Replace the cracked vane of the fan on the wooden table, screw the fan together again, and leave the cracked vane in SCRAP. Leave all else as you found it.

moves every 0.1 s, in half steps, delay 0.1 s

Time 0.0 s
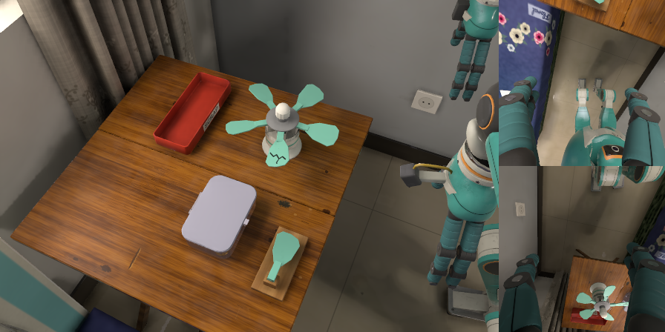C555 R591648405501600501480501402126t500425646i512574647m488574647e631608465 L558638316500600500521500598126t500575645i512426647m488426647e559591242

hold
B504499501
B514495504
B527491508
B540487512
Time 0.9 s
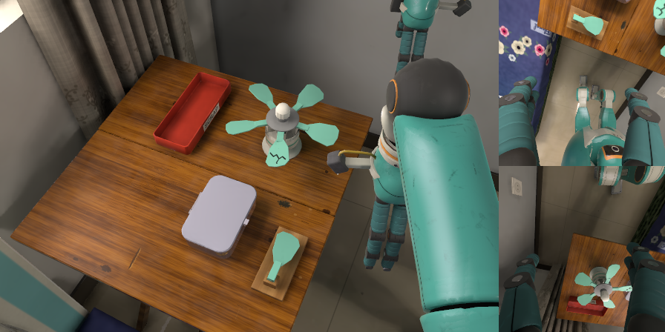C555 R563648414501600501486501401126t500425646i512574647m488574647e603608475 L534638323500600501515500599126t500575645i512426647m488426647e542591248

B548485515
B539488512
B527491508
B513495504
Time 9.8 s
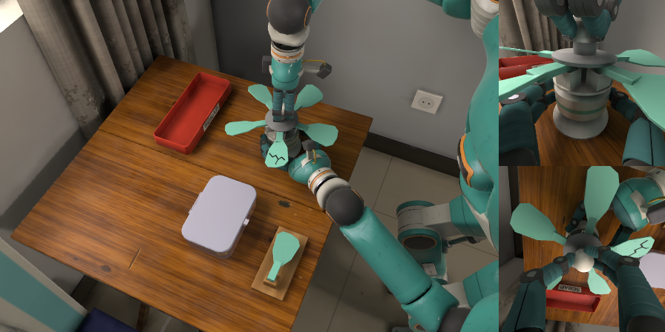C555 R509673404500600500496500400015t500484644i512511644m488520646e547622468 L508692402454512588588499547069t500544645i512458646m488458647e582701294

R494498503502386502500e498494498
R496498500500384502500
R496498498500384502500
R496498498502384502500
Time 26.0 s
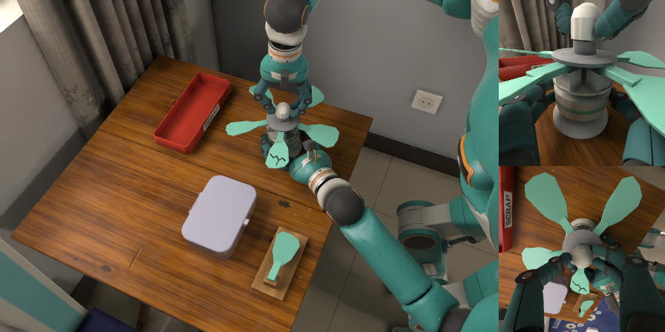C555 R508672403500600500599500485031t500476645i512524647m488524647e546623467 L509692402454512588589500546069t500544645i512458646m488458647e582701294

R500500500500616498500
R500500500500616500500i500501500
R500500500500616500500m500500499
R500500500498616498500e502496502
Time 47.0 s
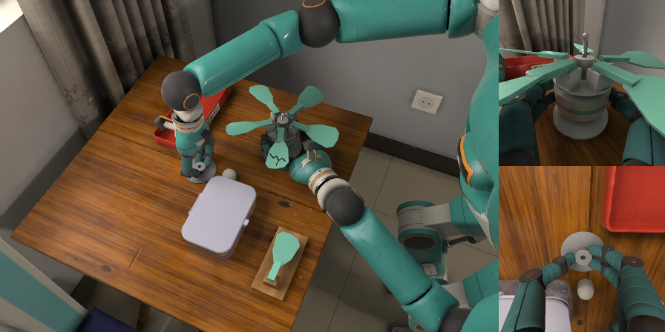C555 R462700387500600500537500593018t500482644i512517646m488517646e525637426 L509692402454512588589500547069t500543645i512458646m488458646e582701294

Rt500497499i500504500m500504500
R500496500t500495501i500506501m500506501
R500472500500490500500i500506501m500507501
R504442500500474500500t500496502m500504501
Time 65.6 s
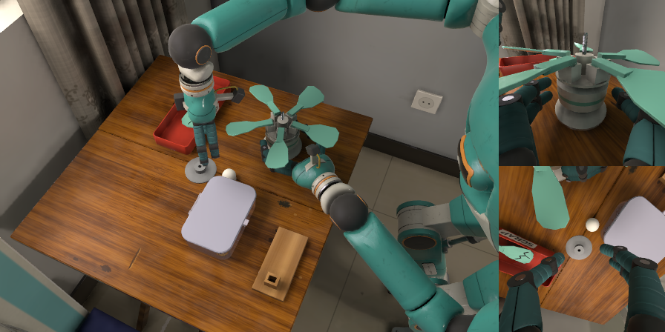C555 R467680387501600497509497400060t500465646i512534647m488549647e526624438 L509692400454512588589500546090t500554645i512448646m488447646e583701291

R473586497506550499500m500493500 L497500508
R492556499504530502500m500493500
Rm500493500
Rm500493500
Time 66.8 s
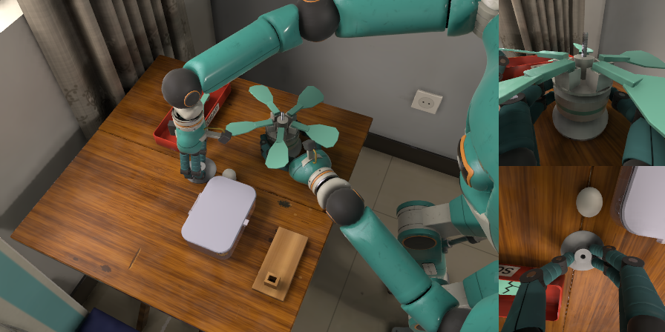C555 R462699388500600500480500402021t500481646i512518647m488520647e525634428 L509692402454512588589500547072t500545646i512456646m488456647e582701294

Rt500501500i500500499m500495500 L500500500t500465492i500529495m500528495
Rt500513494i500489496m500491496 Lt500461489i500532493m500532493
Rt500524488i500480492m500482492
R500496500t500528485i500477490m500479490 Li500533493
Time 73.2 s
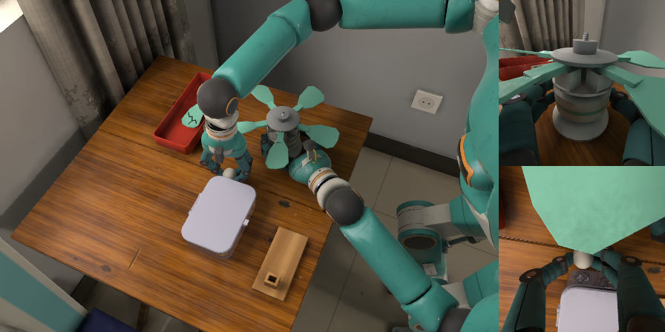C555 R478699381500600500598500482018t500483644i512516647m488519647e528635437 L509692402454512588589500547068t500543645i512458647m488458646e582701294

R513398509500452502500t500527486m500475489e498440522
R524384517500440500500i500477489e506440532
R544392531500436500500t500526487i500477490m500476490e517446548
R565414545500434500500e532454567
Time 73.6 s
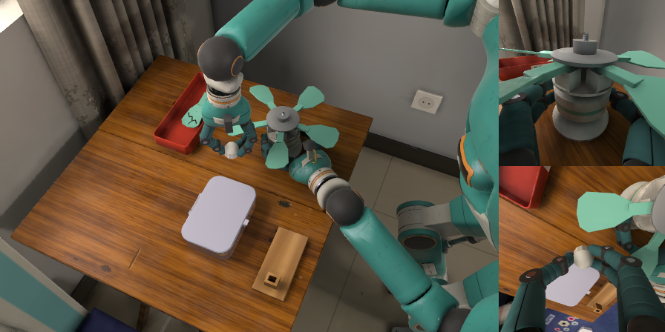C555 R482676384499600500598501520018t500483644i512516646m488519647e528624442 L509692402454512588589500546068t500543645i512458647m488458646e582701294

R585450561502434500500
R596484568502436500500
R592506564502442498500i500478490
R576514554500452498500
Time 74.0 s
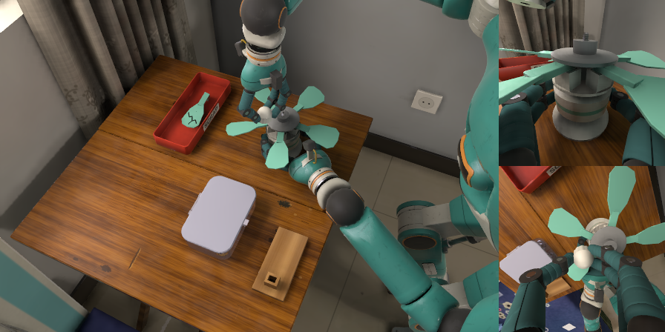C555 R501667397499600500577501564018t500483644i512516646m488519647e538617459 L509692402454512588589500546068t500543645i512458647m488458646e582701294

R544512529500472498500
R513506509
hold
R500500500
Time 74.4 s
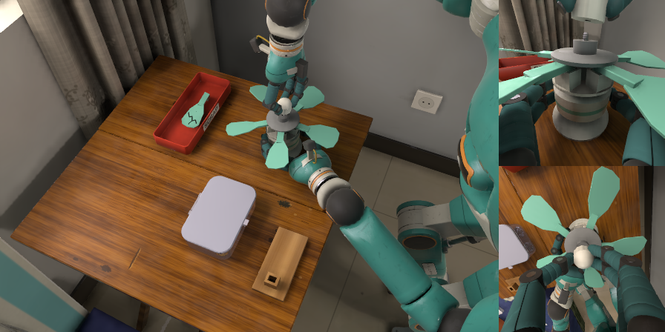C555 R509669402500600500565500576018t500483644i512516646m488519647e546617467 L509692402454512588589500546068t500543645i512458647m488458646e582701294

R500500500
R498506500
R496512502
R498516502
R500516500500504500500
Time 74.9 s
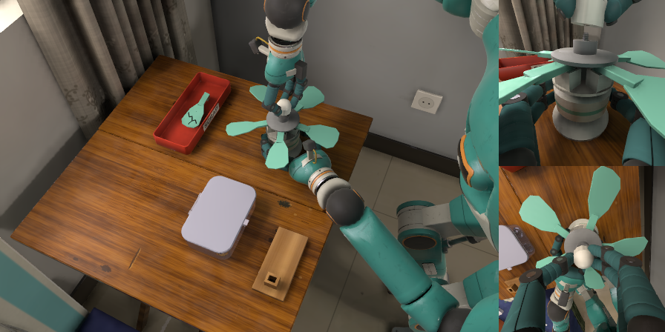C555 R508670403500600500565500576018t500483644i512516646m488519647e546618467 L509692402454512588589500547068t500543645i512458647m488458646e582701294

R500512500500522500500
R500504502500546500500
R500502502500576498500e500494500 Lt500465491
R500502502500600498500
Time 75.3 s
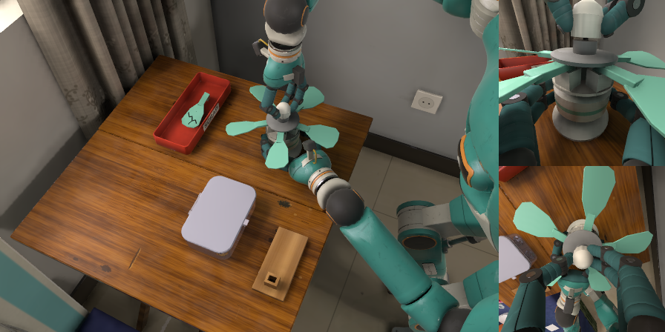C555 R508672403500600500577500564018t500482645i512516646m488518646e546619467 L508692402454512588588500547068t500543645i512458647m488458646e582701294

R500502504500610500500
R502502504498612500500
R502502502498614500500
R502502502500614500500e502494502
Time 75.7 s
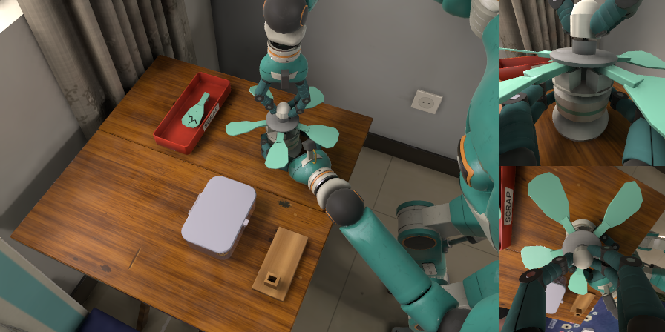C555 R508672403500600500599500489018t500482645i512516646m488518646e546619468 L508692402454512588589500546068t500543645i512458647m488458646e582701294

R502502500500612500500
R502502500500612500500
R502502500500612498500
R502502498500612498500
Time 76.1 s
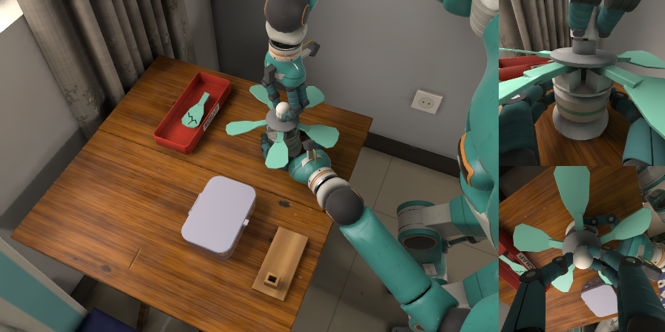C555 R509672403500600500557500418018t500482645i512516646m488518646e546618468 L509692403454512588589500546068t500543645i512458647m488458646e582701294

R502502498500612500500e500496500
R502502498500612500500
R502502496500612498500
R500502496500612498500
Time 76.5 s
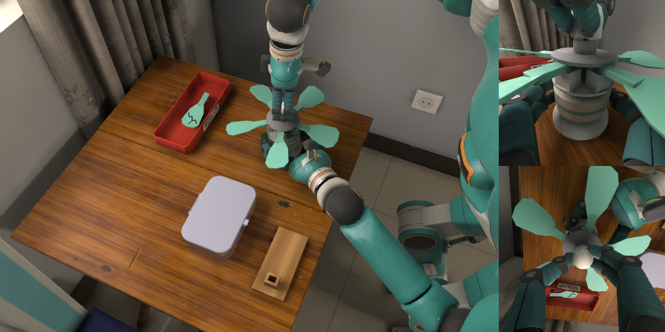C555 R509672403500600500476500403018t500482645i512516646m488518646e547618468 L509692402454512588589500546068t500543645i512458647m488458646e582701294

R500502496500612500500e498496498
R500502496500612500500
R498502498498612498500
R498502498498612498500
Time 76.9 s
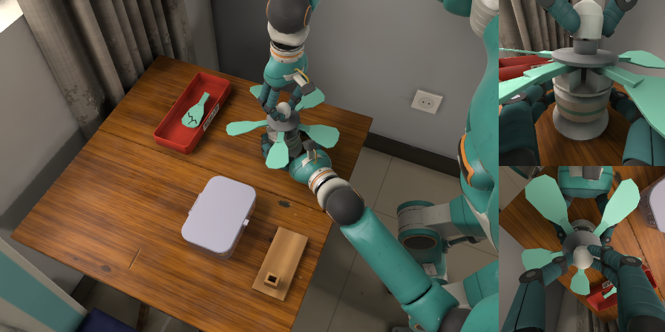C555 R509672403500600500411500454018t500482645i512516646m488518646e546618468 L509692402454512588589500546068t500543645i512458647m488458646e582701294

R498502498500612498500e498496498
R498502498500612498500
R498502500500612498500
R498502500500612498500
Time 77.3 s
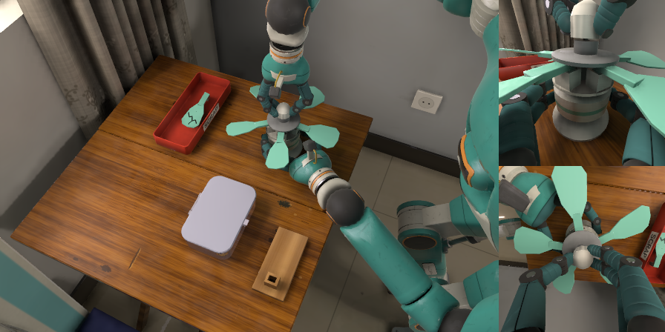C555 R509672402500600500407500537018t500482645i512516646m488518646e546617467 L509692402454512588589500546068t500543645i512458647m488458646e582701294

R496502500498612498500
R498502500498612498500e500496500
R498502502500612498500
R498502502500606498500
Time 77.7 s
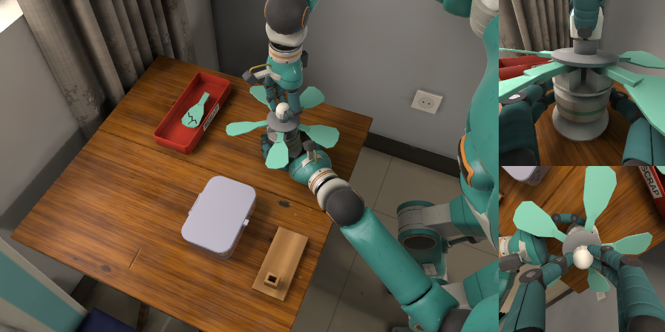C555 R509672402500600500466500594018t500482645i512516646m488518646e546618467 L509692402454512588589500546068t500543645i512458647m488458646e582701294

R498502502498566500500
hold
R500502502500504500500
hold
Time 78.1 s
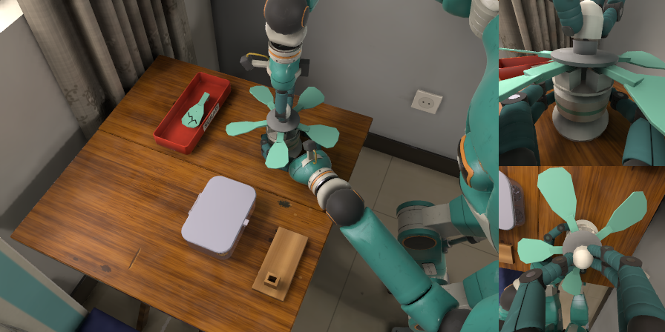C555 R508672402500600500516500599018t500482645i512516646m488518646e546618467 L509692402454512588589500546068t500543645i512458647m488458646e582701294

hold
Rt500521491i500484494m500482493
Rt500507497i500495498m500494498
Rt500499500i500501500m500501500
Rt500499500i500502500m500502500
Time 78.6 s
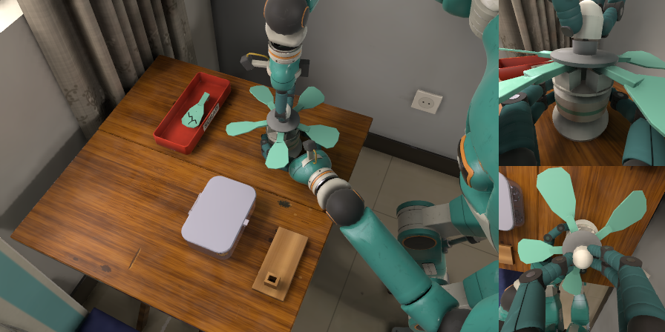C555 R508672402500600500517500599019t500481645i512516646m488518646e546618467 L509692402454512588589500546068t500543645i512458646m488458646e582701294

Rt500498500i500504500m500503500
R500502500500492500500t500497500i500504500m500504500
R500500500500450500500t500495500i500508500m500505500
R500500500500406502500i500506500e502496502
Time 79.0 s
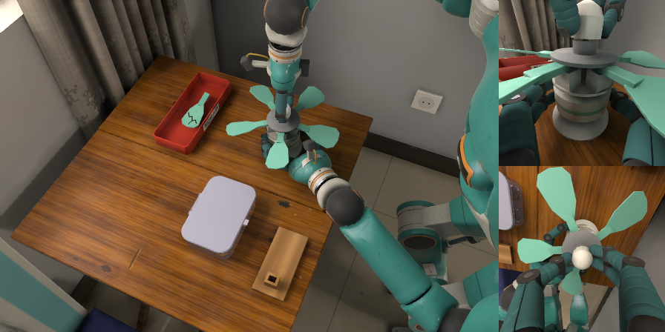C555 R508673403500600500515500599026t500478645i512519646m488521646e546618467 L509692402454512588589500546068t500543645i512458647m488458646e582701294

R500500502500388502500t500498500
R500498502500384500500
R500500500500384500500
R500500500500384502500
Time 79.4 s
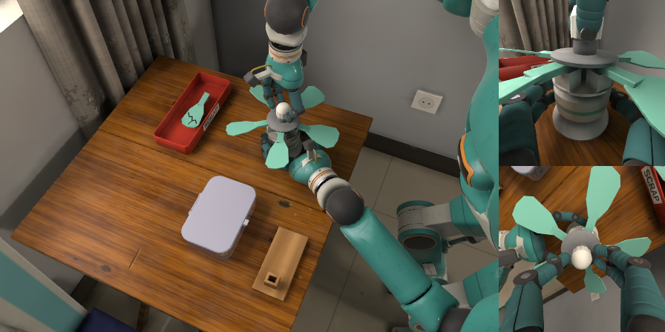C555 R509672403500600500440500580034t500474645i512525646m488525646e546618468 L509692402454512588589500546068t500543645i512458647m488458646e582701294

R502500500500384502500e500496500
R500500500500384502500
R500500500500384502500
R500500500502384502500
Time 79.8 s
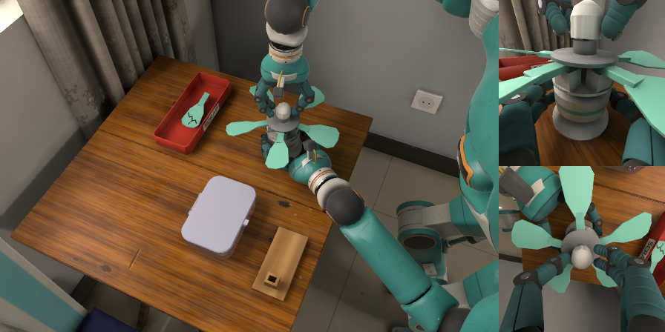C555 R509673403500600500400500505034t500474645i512525646m488525646e546618468 L509692402454512588589500547068t500543645i512458647m488458646e582702294

R500500500502384500500e498498498
R500500500502384500500
R500500500500384502500
R500500500500384502500
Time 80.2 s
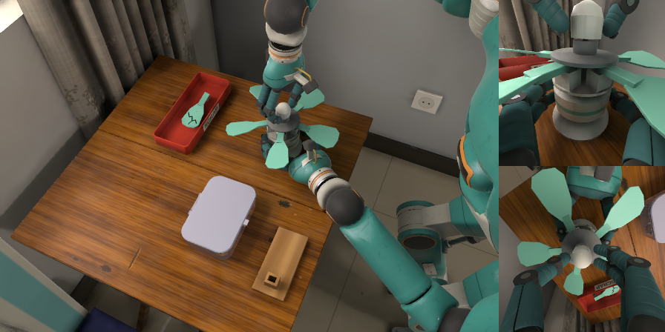C555 R509672403500600500432500426034t500474645i512525646m488525646e546618468 L509692402454512588589500547068t500543645i512458647m488458646e582702294

R500500500500384500500e500496500
R500500500500384500500
R500500500500384502500
R500500500502384502500
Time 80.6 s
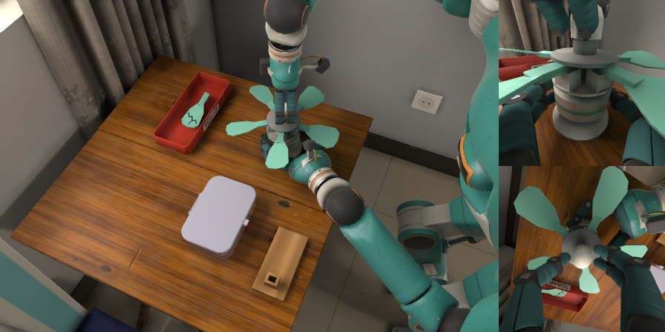C555 R509672403500600499514499401034t500474645i512525646m488525646e546618468 L509692402454512588589500547068t500543645i512458647m488458646e582701294

R500500500502384502500e500498500
R500500500500384502500
R500500500500384502500
R500502500500384500500
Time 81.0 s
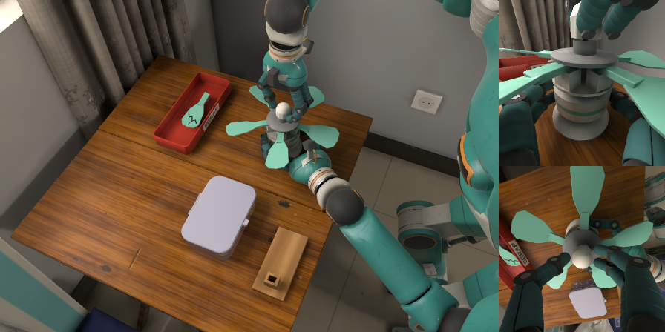C555 R509672403500600500585500448034t500474645i512525646m488525646e546618468 L509692402454512588589500547068t500543645i512458647m488458646e582701294

R500500500500384502500e498496496
R500500500500384502500
R500498500502384502500
R500500500502392502500
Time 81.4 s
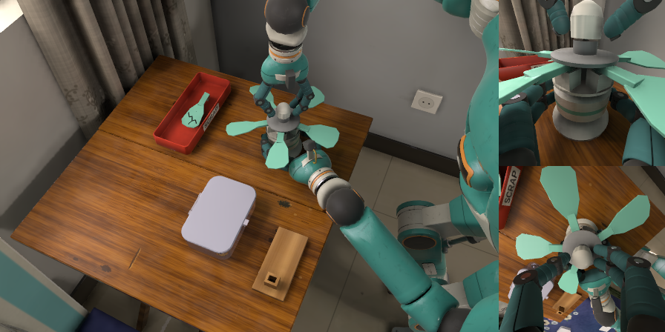C555 R509672403500600500594500533034t500474645i512525646m488525646e546619468 L509692402454512588589500546068t500543645i512458647m488458646e582701294

R500500500500432500500
R500500500500476500500
R500500500500496500500
hold
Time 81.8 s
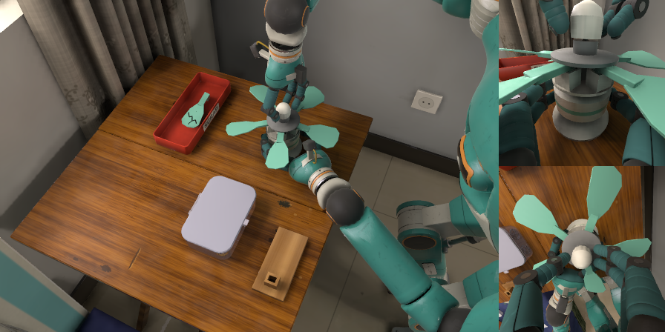C555 R509672403500600500565500576034t500474645i512525646m488525646e546619468 L509692402454512588589500547068t500543645i512458647m488458646e582701294

Rt500504500i500497500m500496500
R498500498t500505500i500496500
R498500496t500505500m500496500
Ri500496500m500496500
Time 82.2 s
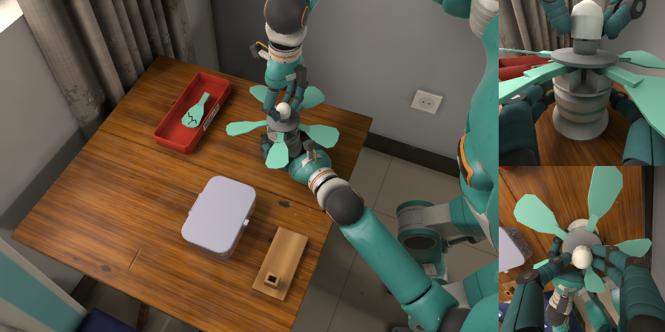C555 R508672403500600500565500576028t500478645i512522646m488522646e546619467 L509692402454512588589500547068t500543645i512458647m488458646e582701294

R500500500500508500500t500501500i500501500m500499500
R500500500500550500500t500508498i500496499m500495499e500494500
R498500502500594500500t500517493i500489496m500489496
R498500502498612500500t500522490i500484495m500483494
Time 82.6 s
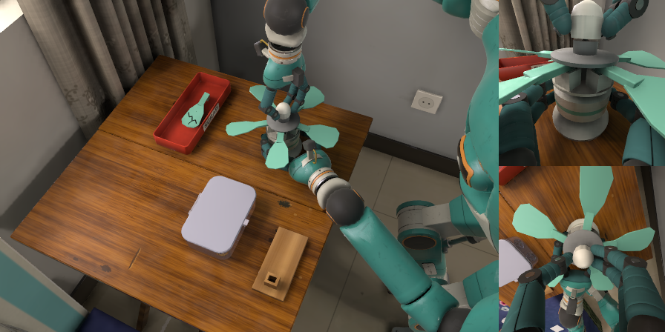C555 R508672402500600500583500556022t500481645i512520646m488520646e545619467 L509692402454512588589500547068t500543645i512458647m488458646e582701294

R500500502498614498500t500517492i500487496m500486495
R500500502500616498500t500516493e500494500
R500500502500616498500t500515494i500489497m500488496
R502500502500616498500t500514495i500490497m500489497
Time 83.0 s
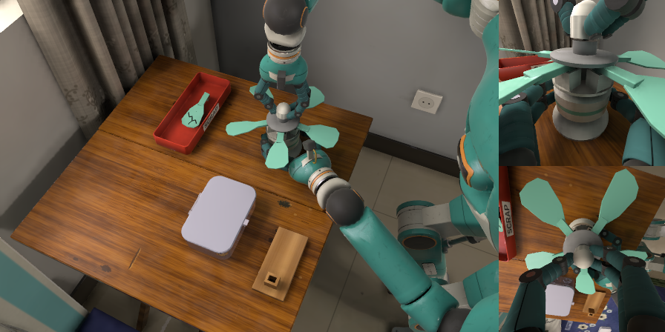C555 R508673403500600500596500473019t500482644i512519645m488518646e546619467 L508692402454512588589500546068t500543645i512458647m488458646e582701294

R502500502500616498500t500513495m500490497
R502500500500616500500t500512495i500491497m500491497
R502500500500616500500t500511496i500492498m500492497e500494500
R504500500498616498500t500510496i500493498
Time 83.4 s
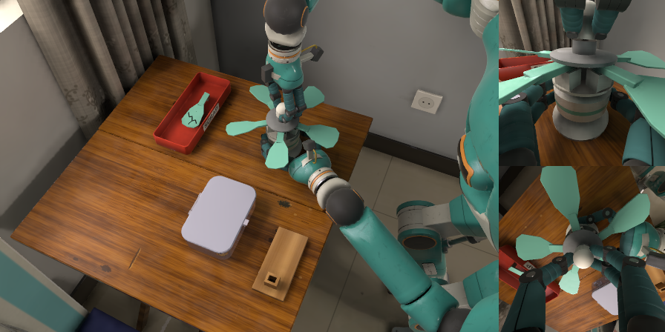C555 R508673403500600500541500409019t500482645i512519646m488518646e546619468 L509692402454512588589500546068t500543645i512458647m488458646e582701294

R504500500498616498500t500510497m500493498
R502500500500616498500
R502500498500616498500t500509497i500494498
R502500498500618500500m500494498e500494500
